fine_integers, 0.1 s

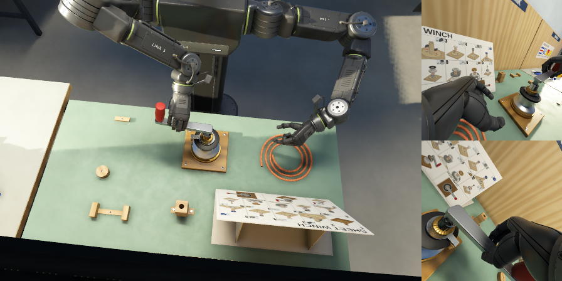R 413 -36 985, 13 -18 -98, 99 11 11, 19, tips 13 23 104, 17 56 105, 4 55 106, -10 53 103, -23 50 92. L 398 292 950, -21 -80 -57, -97 26 -1, 25, tips 13 -13 105, 13 -65 106, 6 -37 62, -8 -34 55, -18 -33 50. Camera 840 64 1819, -41 0 -91, -9 100 4
41291,-3618,98498,19610,21710,-693,1945,1274,2344,10426,1704,5605,10536,372,5493,10552,-1041,5327,10255,-2329,5036,9177,39757,29229,94970,13839,-18073,7314,2537,1281,-1317,10455,1274,-6547,10553,551,-3682,6196,-797,-3354,5544,-1822,-3272,5010

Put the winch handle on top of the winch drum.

41308,-3520,98243,19592,21655,-639,491,1269,5161,9229,1674,3822,9930,403,4587,10204,-989,4837,10093,-2322,5082,9178,39749,29235,94969,13841,-18076,7312,2552,1292,-1254,10450,1277,-6557,10555,553,-3681,6147,-799,-3347,5544,-1811,-3273,5016
